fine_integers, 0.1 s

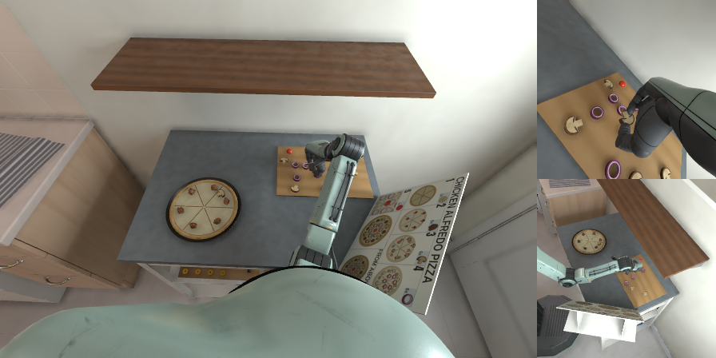R 688 132 59, 1 0 -100, 74 67 1, 11, tips 22 34 128, 23 76 130, 8 53 80, -13 50 72. Base. Head 26 54. Camera 96 33 772, 53 26 -81, 44 -90 0
68766,13181,5905,12724,28648,71,1107,2231,3446,12848,2349,7629,13017,838,5297,8037,-1345,4978,7152,0,0,0,4548,9374

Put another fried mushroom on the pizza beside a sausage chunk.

64275,16467,5849,12522,28796,-54,857,2229,3544,12780,2339,7411,12922,839,5266,8053,-1343,4929,7198,8,-3,-2,4545,9373
